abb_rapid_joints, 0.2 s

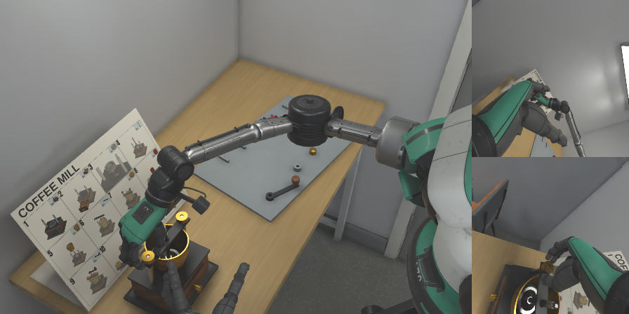R joints 89 36 -78 73 87 -58 -9, 642 -117 190, 0 0 -100, 72 69 1, 30, tips 15 24 124, 23 69 125, 6 69 125, -10 40 66, -21 39 59. L joints 27 23 -5 121 79 -50 71, 499 56 396, -4 -98 17, -99 6 12, 96, tips 15 12 123, 21 -106 124, 4 -106 125, -13 -107 122, -28 -104 102. Torso joints 251. Base. Camera 448 534 1096, 1 -73 -69, -100 -1 0
T_ROB_R: MoveAbsJ [88.6,36.2,-77.9,73.5,86.9,-58.1,-8.7], vmax, fine, tool0;
T_ROB_R: g_MoveTo 30.1;
T_ROB_R: Set_thumb [14.6,24.0,124.1];
T_ROB_R: Set_index [23.4,69.0,125.0];
T_ROB_R: Set_middle [6.1,69.3,124.8];
T_ROB_R: Set_ring [-9.6,40.2,65.8];
T_ROB_R: Set_little [-20.9,38.9,59.3];
T_ROB_L: MoveAbsJ [26.8,22.8,-5.2,120.5,79.3,-50.4,70.9], vmax, fine, tool0;
T_ROB_L: g_MoveTo 96.0;
T_ROB_L: Set_thumb [15.1,12.0,123.1];
T_ROB_L: Set_index [21.1,-105.6,124.2];
T_ROB_L: Set_middle [4.0,-106.2,125.3];
T_ROB_L: Set_ring [-12.6,-106.9,121.5];
T_ROB_L: Set_little [-28.1,-104.4,102.2];
Set_torso [250.9];
Set_base [0.0,0.0,0.0];

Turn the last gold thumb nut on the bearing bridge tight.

T_ROB_R: MoveAbsJ [88.8,36.5,-78.3,74.4,85.6,-57.8,-5.9], vmax, fine, tool0;
T_ROB_R: g_MoveTo 30.0;
T_ROB_R: Set_thumb [14.6,24.1,124.1];
T_ROB_R: Set_index [23.3,68.5,124.8];
T_ROB_R: Set_middle [6.0,69.4,124.8];
T_ROB_R: Set_little [-21.5,38.9,58.9];
Set_base [-0.1,0.0,0.0];
